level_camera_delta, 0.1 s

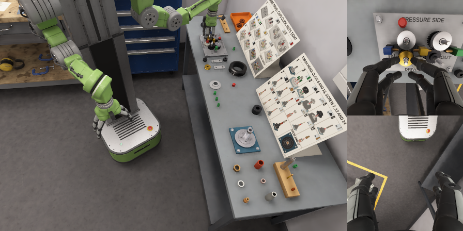R -230 787 472, 0 100 0, 83 0 56, 126, tips 18 -74 147, 18 74 147, -18 74 147, -18 -74 147. L 244 904 1232, -3 100 0, 12 0 -99, 21, tips 18 18 146, 18 -19 146, -18 -15 145, -18 15 145. Base. Camera 1761, 2 83 55, 100 -2 0

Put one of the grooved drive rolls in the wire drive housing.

R501500500i500500500m500500500r500500500 L499502499500500501511t500506501i500494501m500492501r500508501 B500500500
